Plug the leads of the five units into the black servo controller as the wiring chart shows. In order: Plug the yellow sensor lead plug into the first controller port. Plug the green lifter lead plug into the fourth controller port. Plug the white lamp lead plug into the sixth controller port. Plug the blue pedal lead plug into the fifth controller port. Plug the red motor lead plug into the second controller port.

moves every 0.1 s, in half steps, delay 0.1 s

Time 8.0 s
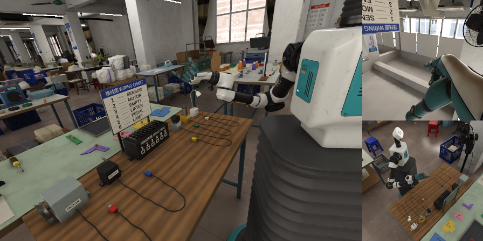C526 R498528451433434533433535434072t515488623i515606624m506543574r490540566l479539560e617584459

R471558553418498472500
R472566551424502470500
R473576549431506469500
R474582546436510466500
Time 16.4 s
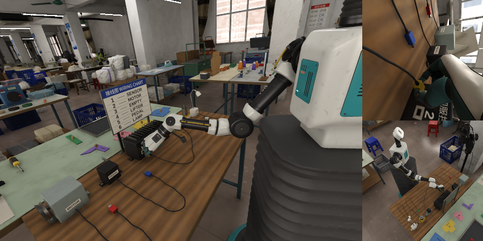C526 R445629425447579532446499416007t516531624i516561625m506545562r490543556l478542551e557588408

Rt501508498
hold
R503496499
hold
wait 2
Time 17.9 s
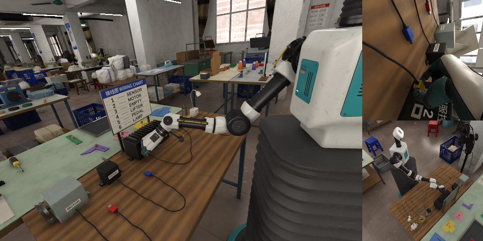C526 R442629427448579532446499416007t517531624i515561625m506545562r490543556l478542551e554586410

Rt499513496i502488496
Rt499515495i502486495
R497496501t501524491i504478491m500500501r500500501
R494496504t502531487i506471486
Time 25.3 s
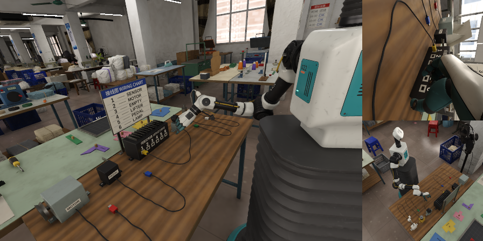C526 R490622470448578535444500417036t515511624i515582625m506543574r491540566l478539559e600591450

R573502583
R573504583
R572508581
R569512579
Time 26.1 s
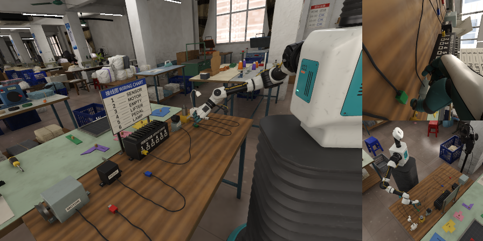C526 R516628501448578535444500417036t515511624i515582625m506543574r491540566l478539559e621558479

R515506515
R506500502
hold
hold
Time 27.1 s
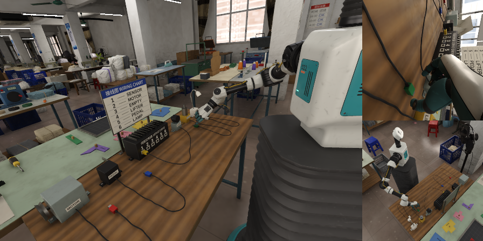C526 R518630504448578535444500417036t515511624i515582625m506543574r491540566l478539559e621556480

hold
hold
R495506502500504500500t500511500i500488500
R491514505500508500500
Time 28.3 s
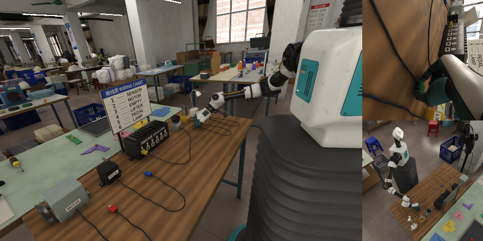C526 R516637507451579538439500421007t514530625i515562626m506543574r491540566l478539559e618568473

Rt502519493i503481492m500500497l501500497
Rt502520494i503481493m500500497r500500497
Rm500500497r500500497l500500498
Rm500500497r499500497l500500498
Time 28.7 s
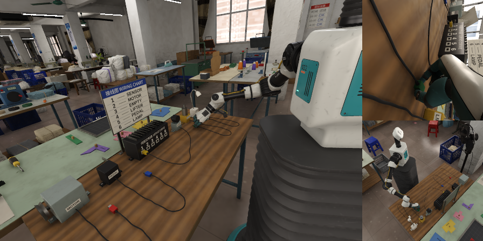C526 R516637507451579538439500421006t515531624i516560625m506543570r491540563l479540556e617568473

Rm500500497r499500497l500500498
R501488498
R501470498m500500497r500501497l500501498
R496446494
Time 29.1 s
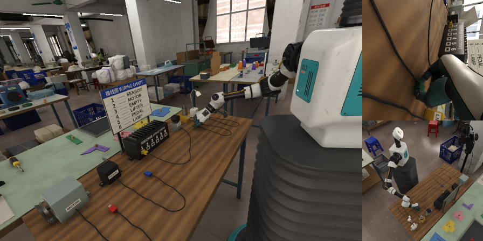C526 R516637507451579538439500421006t515531624i515561625m506544567r490540559l479540554e618568474

R487430484
R473436462500498500500m500501498r500501499l500501498
R456456436500496500500
R442478417
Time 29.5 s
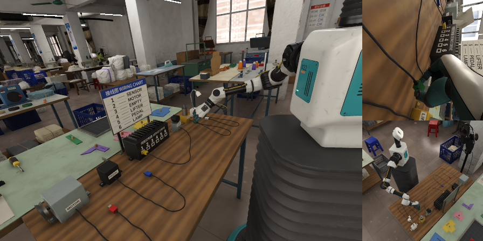C526 R514626504451579538439501421006t515531624i515561625m506544564r490541557l478541552e620560478

R434488409500496500500i503480492r500502499
R432494408
R432496410502496501500
R432498408502496501500
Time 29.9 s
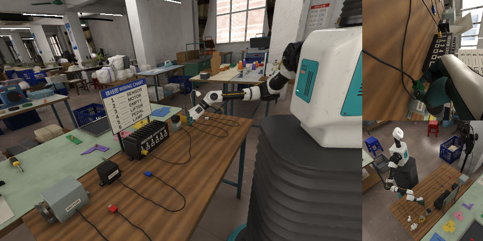C526 R502624487451579536441500419006t515531624i515560625m506545563r490543556l478542551e614575468

R434496409500496500500
R435496407500496500500
R434496409500496500500
R434496409500494500500
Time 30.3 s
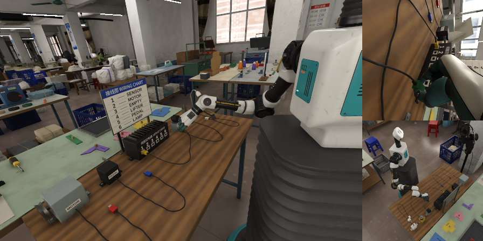C526 R489624470450579536443501418006t515531624i515560625m506545563r490543556l478542551e601591451

R434496409
R434500416500496500500
R432506425500496500500
R437516454
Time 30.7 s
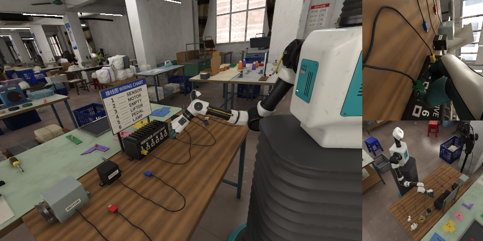C526 R476624452449579534446500416006t515531624i515560625m506545563r490543556l478542551e585597432

R445526487
R458526513
R467516521
R478504517
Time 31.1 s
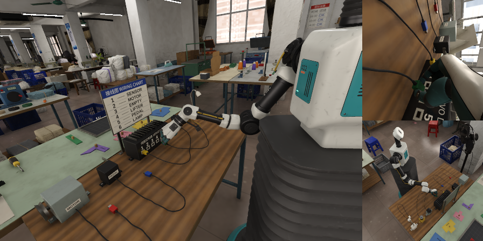C526 R464629448448579533447501415006t515531624i515560625m506545563r490543556l478542551e574595426

hold
hold
hold
hold
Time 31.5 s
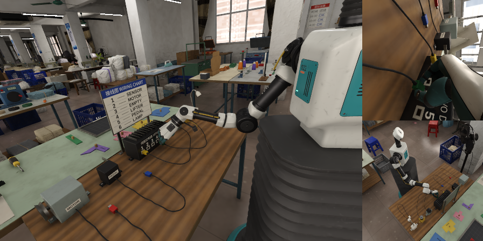C526 R461630450448579533447501415006t515531624i515560625m506545563r490543556l478542551e571593427

hold
hold
hold
R503496499
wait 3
R500494500496502494500
R498492499492504488500
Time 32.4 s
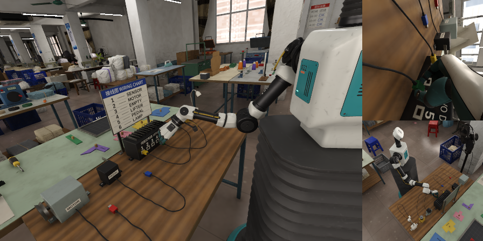C526 R462630450448579533447501415006t515531624i515560625m506545563r490543556l478542551e571593427

R495488502488508482500
R493490501484508480500
R493490501486508481500
R496492500490506487500
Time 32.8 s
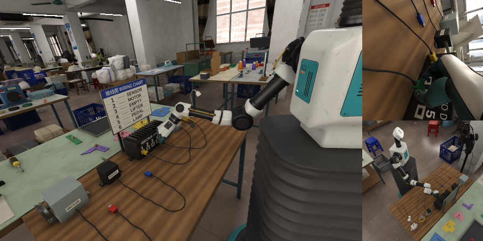C526 R461629451458586529443500418006t515531624i515560625m506545563r490543556l478542551e566590428

R498492499494504493500
hold
hold
hold
R497498501
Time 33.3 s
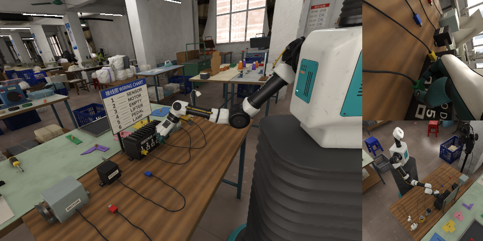C526 R460628451464590526441500419006t515531624i515560625m506545563r490543556l478542551e562588429

R492498503
R490496504
R491496505
hold
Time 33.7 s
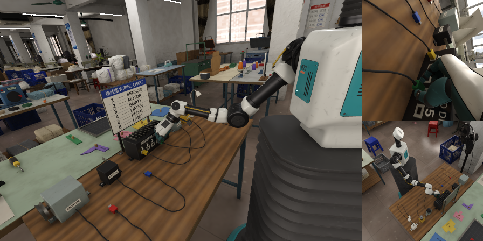C526 R459628452464590526441500419006t515531624i515560625m506545563r490543556l478542551e561587429

hold
hold
hold
R497496503t503528489i505472487
R492496508t503531486i506469484
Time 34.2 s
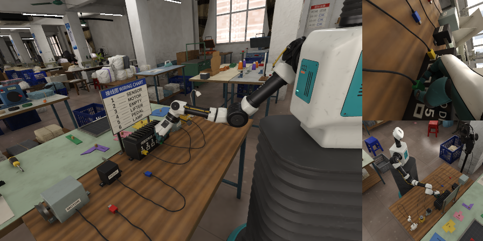C526 R458629452464590526441500419006t515531624i515560625m506545563r490543556l478542551e560586430

R489494511t504533486i507468484
R488494512
R485496515
R484496517
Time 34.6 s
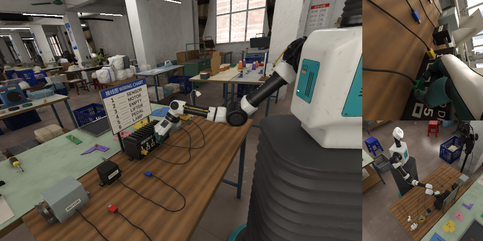C526 R458628453464590525442500419006t516531624i516560625m506545563r490543556l479541550e559585430

R484496517
R484496517501502498500
hold
hold
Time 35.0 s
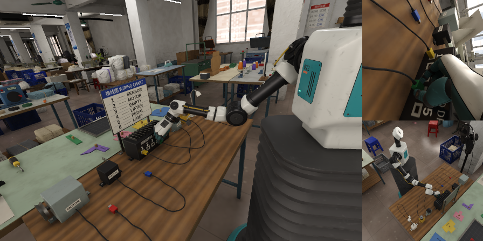C526 R457628453463589526442500419005t517532624i516560625m506545563r491543556l479541549e558584430

R483496519
R482496523
hold
R482496523
hold
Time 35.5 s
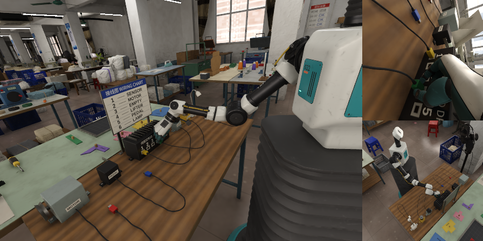C526 R457628453462589526442500418005t517532624i516560625m506545563r491543556l479541549e558584430

hold
R491496511t501517494i503483494
R497496501t499500500i500499500l500500501
R501496498t500498500i500502500l501500500
R503496497t500496500i499504500l500500499
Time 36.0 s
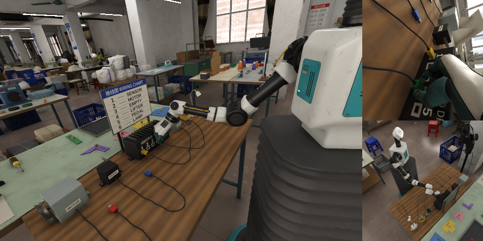C526 R457628453463589527442500419008t517530625i516561626m506545563r491543556l479542549e559585430

R506496496503500503500l499500500
R509498493506500511500l500500501
R516502487513498521500
R524506484520496526500m500498503r500499502l501499503
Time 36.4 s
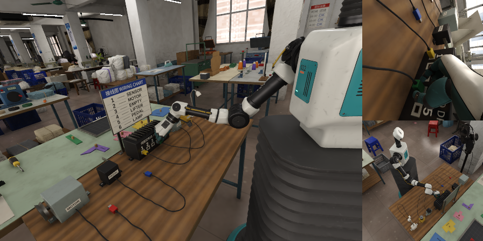C526 R458629453459586529442500419012t517527624i515565626m506545563r490543556l479541549e562587429

R527506483522496529500t499500500m500499507r500498506l501498505
R524504484520496530500i500501500m500500505r500499504l499500505
R518504488516498524500m500500503l500499505
R512502492512498518500t499501500m500500502r500498503l500499503
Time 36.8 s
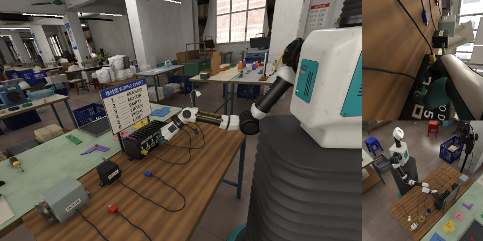C526 R462630450442572539444500417012t516527624i515566626m506543569r490541561l479540555e574595425

R507500494m500500502r500498504l500498503
R503498497503500503500m500500502l500500502
Rm500500502l500500502
Rm500500502r500501501
Rm500500502r500501501
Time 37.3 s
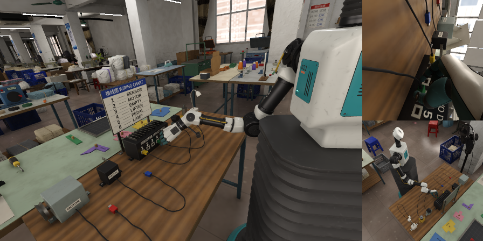C526 R463630450438567541444500417012t515528624i515566626m506543571r491540565l479539559e578598423

Rt500505500i501494500m500501503
hold
Rt500505500i501494500
Rt500504500i500495500
Rt500501500i500498500
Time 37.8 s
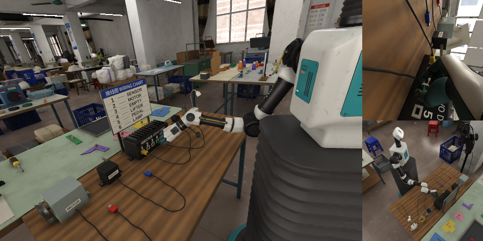C526 R463630450438567541444500417005t515532624i516561626m506544574r491540565l479539559e578598423

Rt500510497i501489496m500500499r499500499l500500499
Rt502520492i504479491m500500497r499500497l500500498
Rt502523491i504477490r500500497l501500497
R500496500t502520492i501481491m500500497r500500497l501501497
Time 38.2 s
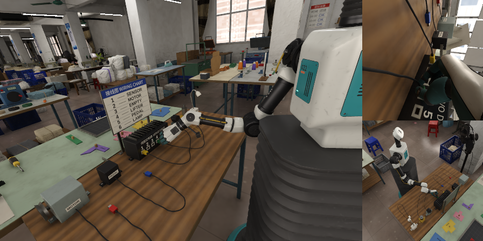C526 R463630450438567541444500417000t516538623i519553624m506544573r490540564l479539558e578598423

R495494502t501512496i497490495m500500497r500500497
R489492506t502507498i499493497m500500497r500500497l501501498
R483490510m500500497r500500497l500500498
R479492515t504506498i501493498m500500497l500500498
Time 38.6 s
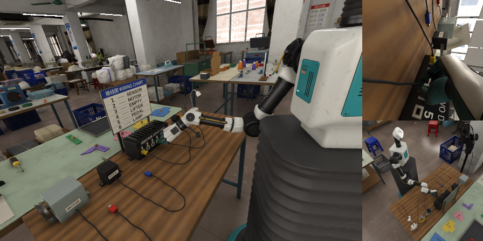C526 R463630450439568541444500417000t512541622i517552624m506544569r490540560l479540555e578597423

R475490518i501494498m500500497r500501497l500500498
R475490518m500500497l500501498
R473486517t503506499i500496499m500500497
R473486519t502507498i500496498m500501498r500501499l500501499
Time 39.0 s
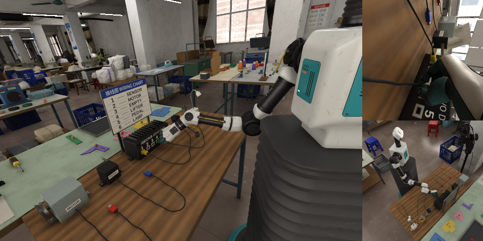C526 R462631451439568540445500417000t513539623i518550623m507544565r490541557l479540552e576596424

Rt500507498m500501498l500501499
Rt498503499i500498499r499501499
Rr499502499
Rt497506498i500495499
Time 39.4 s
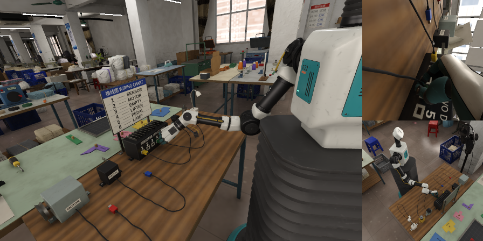C526 R460631451440569540445500417000t519541623i518550623m507545563r490542556l478542551e575596425

Ri500496499r500501500
R489486506t497498500i499504501m500500502r500499502l500499501
R497490501t497482502i498521503m500499507r500497504l501499503
R504490495503500503500t496472502i497532502m500500507r500497509l501498507
R510484491498500499500t496472501i497533502m500499504l501499504
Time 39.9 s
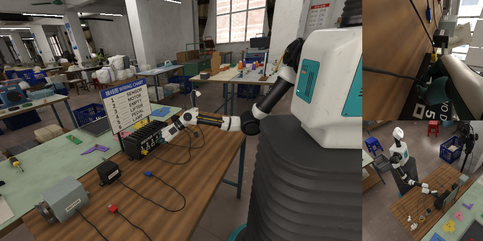C526 R461631451439568541444500417000t518537623i517552623m507544565r490542558l478541552e575596425

R515470485493500491500i499523499m500500502r500500505
R525452487488500482500t500495499i500506499m500499505l500500502
R541446506488500482500t501499500i500499500
R558456533489500485500
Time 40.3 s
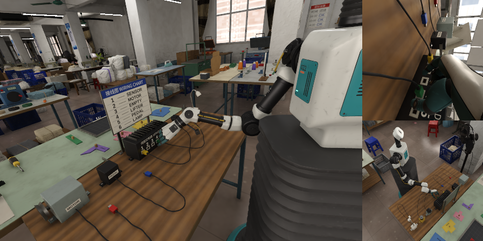C526 R463627449443573538445500417039t514511624i515585625m507544571r490540565l479540557e576596425

R573478559493500491500l500500501
R578494577i500499500
R582504584
R581504586
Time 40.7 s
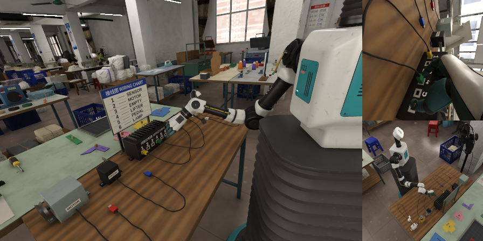C526 R476622459448578534444500417037t515511624i515583625m507543574r490540566l478539559e586595439

R580502584
R578504583
R580504584
R579504585
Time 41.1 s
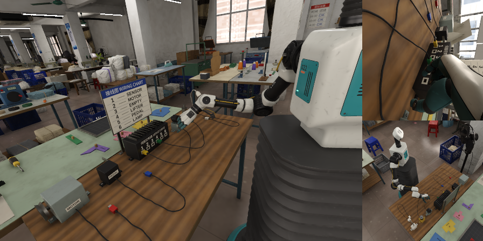C526 R492623477448578534445499417037t515511624i515583625m507543574r490540566l478539559e604586458

R579504585
R581506586
R582506584
R580504584501500498500
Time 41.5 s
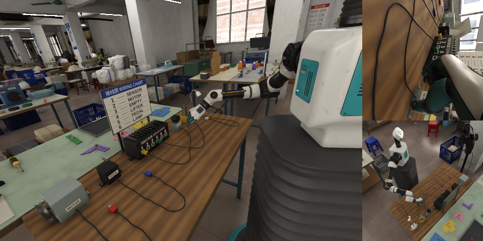C526 R507625494448578534445499417037t515511624i515583625m507543574r490540566l478539559e617567474

R578504583
R577504585
R578504583
R575504579
